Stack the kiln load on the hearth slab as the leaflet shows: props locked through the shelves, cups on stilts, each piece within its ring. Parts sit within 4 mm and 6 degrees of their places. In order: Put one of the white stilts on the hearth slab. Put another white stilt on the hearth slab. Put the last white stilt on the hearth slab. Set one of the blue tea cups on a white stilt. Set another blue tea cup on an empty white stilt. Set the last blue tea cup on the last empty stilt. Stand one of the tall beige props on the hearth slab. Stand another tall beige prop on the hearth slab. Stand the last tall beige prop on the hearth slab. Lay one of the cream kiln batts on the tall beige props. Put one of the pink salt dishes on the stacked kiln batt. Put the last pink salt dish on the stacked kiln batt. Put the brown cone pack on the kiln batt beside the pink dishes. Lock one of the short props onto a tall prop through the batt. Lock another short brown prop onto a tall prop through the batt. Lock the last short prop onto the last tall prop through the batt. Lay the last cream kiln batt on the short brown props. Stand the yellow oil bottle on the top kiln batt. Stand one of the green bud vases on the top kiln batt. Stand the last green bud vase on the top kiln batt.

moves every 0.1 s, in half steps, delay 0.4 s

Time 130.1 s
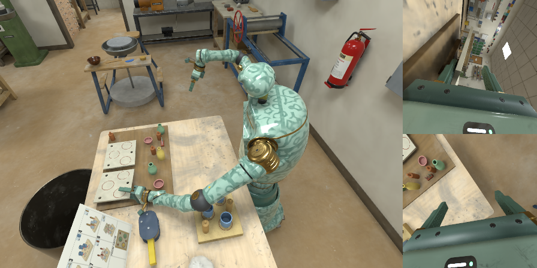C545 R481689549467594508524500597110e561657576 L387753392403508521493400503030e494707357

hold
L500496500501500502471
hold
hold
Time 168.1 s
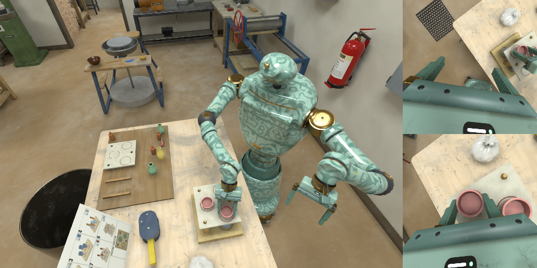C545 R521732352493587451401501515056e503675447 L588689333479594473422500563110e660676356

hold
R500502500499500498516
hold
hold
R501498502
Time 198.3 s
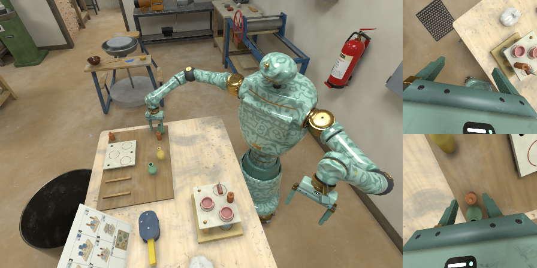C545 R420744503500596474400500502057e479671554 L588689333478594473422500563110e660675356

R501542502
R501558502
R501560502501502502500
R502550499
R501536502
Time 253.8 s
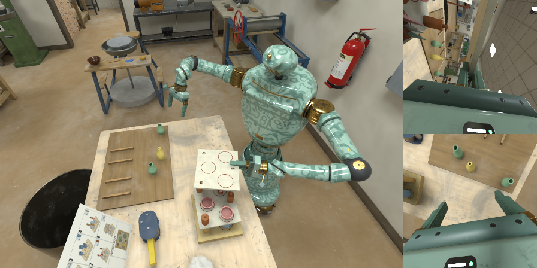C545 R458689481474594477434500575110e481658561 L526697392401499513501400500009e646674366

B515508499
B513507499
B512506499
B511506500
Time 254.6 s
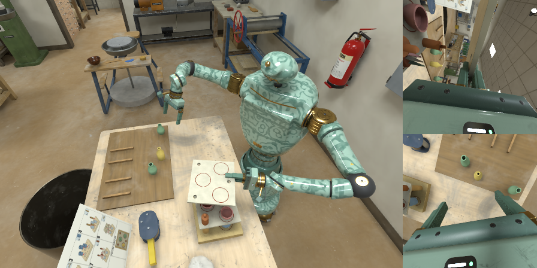C545 R453689467474594477435500576110e477658547 L521697377401499513501400500009e641674351

hold
hold
hold
hold
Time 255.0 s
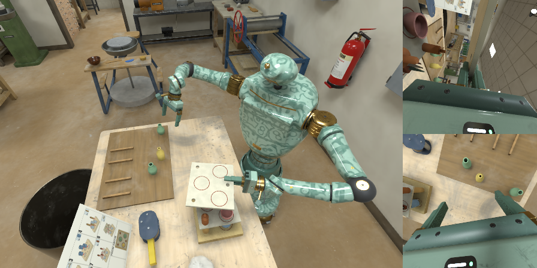C545 R452689464474594477435500576110e476658545 L520697375401499514501400500009e640674349

hold
R518494482500490500500 L507510504499490504500
R533486465498480501500 L513526509499478504500
R548482450496472501500 L519540513501472502500
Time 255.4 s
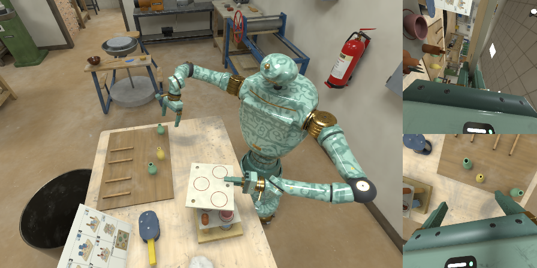C545 R451689464474594477435500576110e476658545 L519697374401499513501400500009e640674348

R556478442496466501500 L522546516501470502500
R559478438498466501500 L519546513501476502500e478532504
R560478436498464501500 L514542511499484502500e480526504
R560478436496464501500 L506522507499494502500e490518503
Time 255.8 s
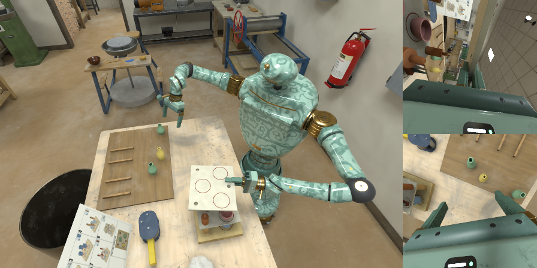C545 R456687458476594474428501569110e474656540 L521702374400499501501400500009e638677348

R561478438496464501500 Le500508500
R561476438496464501500
R559478438496466499500
R559478438496466499500
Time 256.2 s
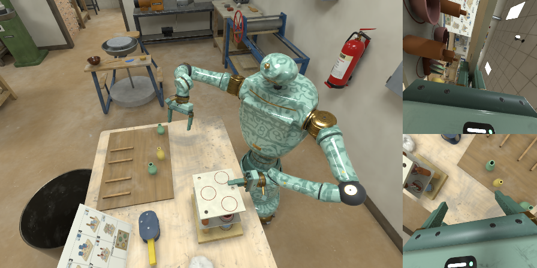C545 R469683444483593467412501547110e471653529 L525712377401499484501400500009e634683349

R561478438496464501500 L501494502497500503500
R561478438496464501500
R559478440496464501500
R559478440496466501500
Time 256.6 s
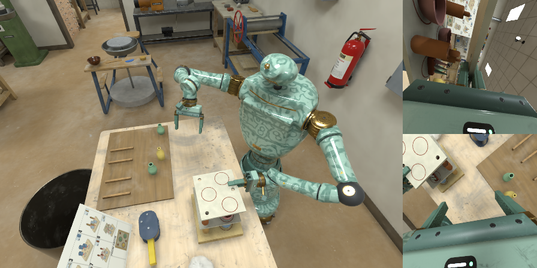C545 R480678432491592462403501525110e470651519 L525712377401500484500400499009e634683349

R558478443496468501500
R547484455496474501500
R533488469498480501500
R516492485498490499500
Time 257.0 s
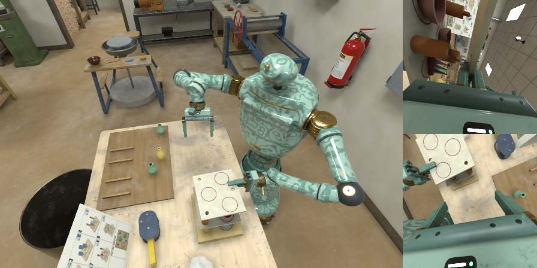C545 R493674418501591460400501498110e470648504 L525712377401500484500400500009e634682349

hold
hold
hold
hold
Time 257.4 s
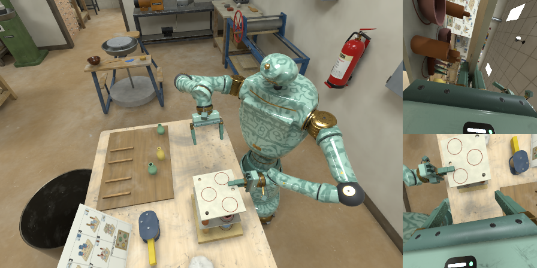C545 R503671407509591460403500478110e472647492 L525712377401500484500400500009e634682349

hold
R501498504 L501496502
hold
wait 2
L498504501497502503500
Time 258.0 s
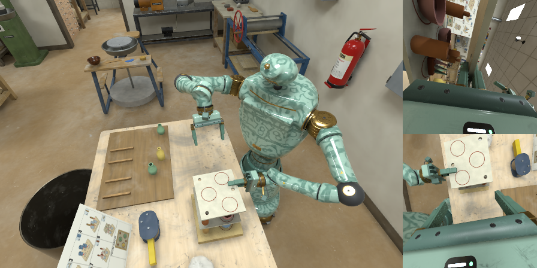C545 R503670406510591459403500477110e473647491 L525712377401500484500400500009e634683349

L496514501495504504500
L496516501
L496514501497502503500
L498512501
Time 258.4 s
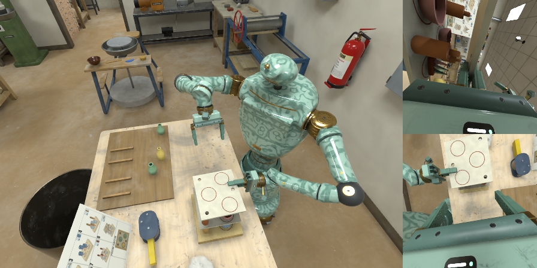C545 R503670407510591459403500477110e472647491 L525712377401500484500400500009e634683349

L500512500
L502512499
L501512502
L501514502
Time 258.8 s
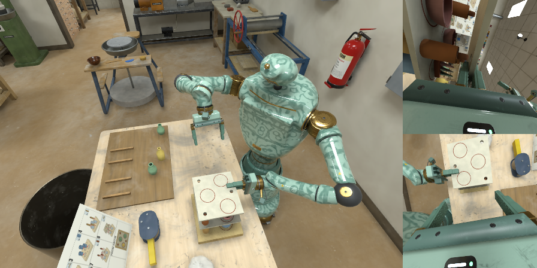C545 R503670407510591459403500477110e472647491 L524717377401500487500400501009e633685350

L502514501
L502506499
hold
hold
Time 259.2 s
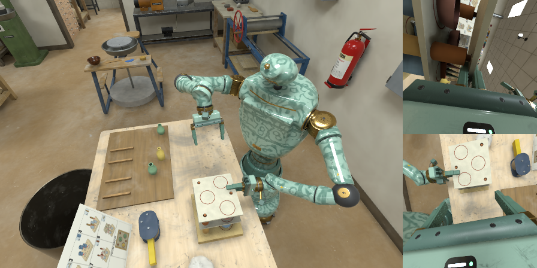C545 R503670407510591459403500477110e472647491 L524721377401500487500400501009e633687350

hold
hold
L501498502502500499510
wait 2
L500498500499500502500
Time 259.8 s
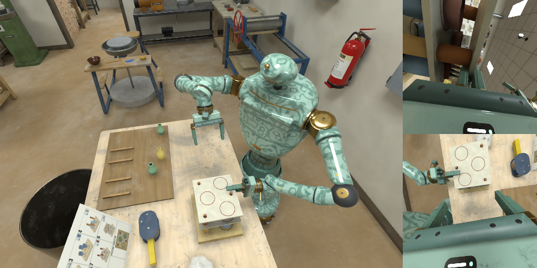C545 R504670407510591459403500477110e472647491 L524722377401500487500400502009e633688351

hold
hold
L511500501
L526500503
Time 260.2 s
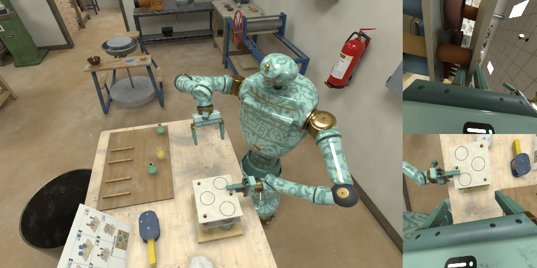C545 R504670407510591459403500477110e472647491 L524722377401501487499400501019e632688350

L539500505
L550500508
L555500509
L555498509
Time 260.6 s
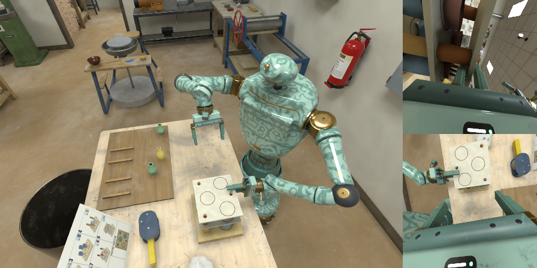C545 R503670407510591459403500477110e472647491 L526722377401500487500400501019e635688351

L542498506
hold
L502500501
hold
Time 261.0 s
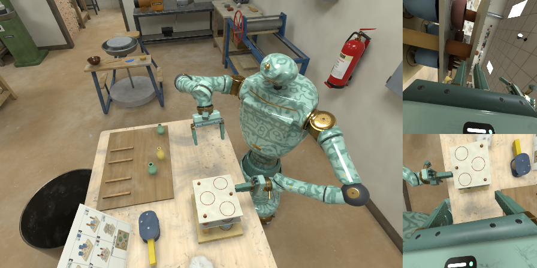C545 R504670407510591459403500477110e472647491 L536722378401500487500400501019e643688351

hold
hold
hold
L500502500
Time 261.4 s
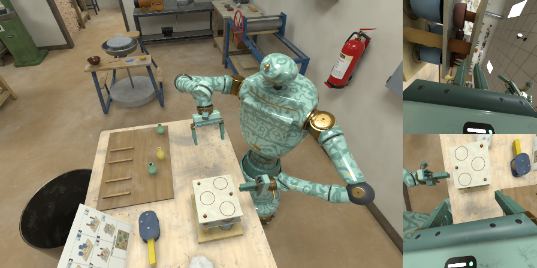C545 R504670407510591459403500477110e472647491 L540722379401500487500400501019e648687352

hold
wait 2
L501472502
L502444501500500500540
L502440501500500500540
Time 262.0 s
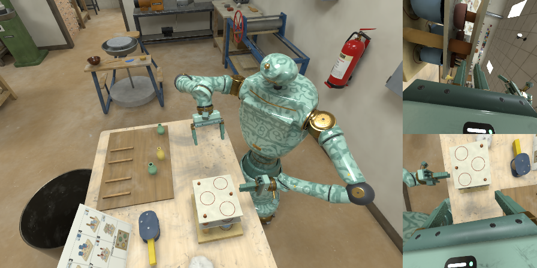C545 R504670407510591459403500477110e472647491 L540723379401500487500400501019e648688352

L501450502500500500540
L500472500500500500540
L500490500500500500540
L501496502500500500515
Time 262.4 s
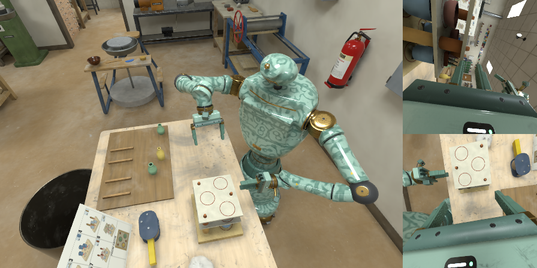C545 R504670407510591459403500477110e472647491 L540715379401500487500400501042e649685352

hold
hold
hold
hold
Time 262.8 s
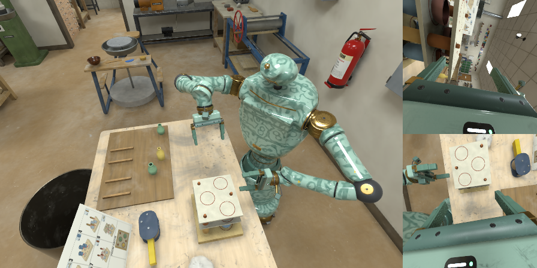C545 R504670407510591459403500477110e472647491 L540710379401500487499400501110e651681351

L499498502498504501500
L497494505496506501500
L493490506494510500500
L490488509491516498500
L489488514488520495500
L489486514488522493500
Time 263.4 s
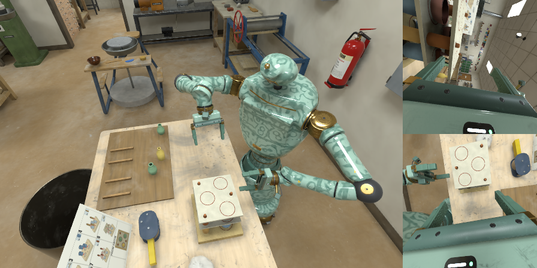C545 R504670407510591459403500477110e472647491 L540710379401500488500400501110e651681351

L491488513485524492500
L494490514482526489500
L497492511481528485500
L504496505480528481500
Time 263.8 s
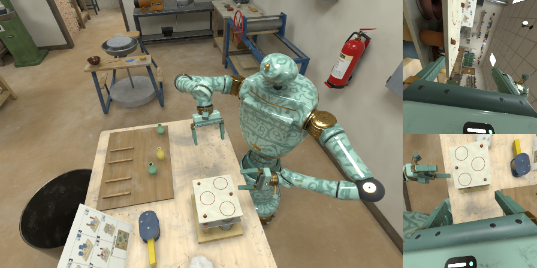C545 R504670407510591459403500477110e472647491 L538708381400501499499400508110e651679351

L510500497477528478500
L516504489475526472500
L523506480474522468500
L529506470473518466500e514464504
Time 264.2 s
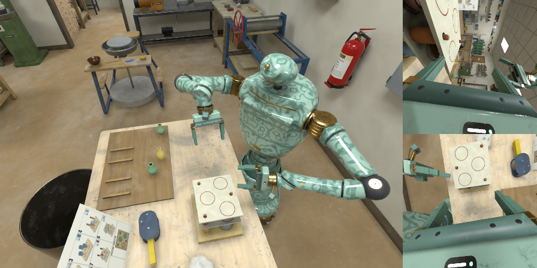C545 R504670407510591459403500477110e472647491 L536706383403513520492403523110e653671350

L538506459472514462500e514470506
L547506446470510461500e517472507
L552500436469506459500e517474507
L557492431471500461500
